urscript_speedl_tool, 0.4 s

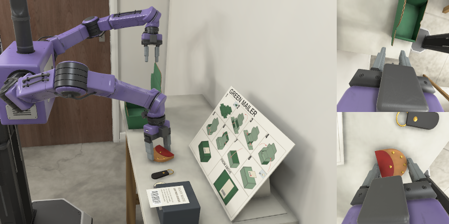R 4 705 1032, 12 98 -12, -72 0 -70, 78. L -55 493 1518, 4 93 -37, -97 -5 -24, 40. Base. Camera 1606, 3 46 89, 100 -6 0

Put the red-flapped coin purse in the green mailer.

speedl(in_tool([0.023, 0.000, -0.131, 0.00, 0.00, 0.00]), a=5) # right
rq_move(53) # right
speedl(in_tool([0.000, 0.000, 0.000, 0.00, 0.00, 0.00]), a=5) # left
rq_move(147) # left
set_base([0.000, 0.000, 0.000])
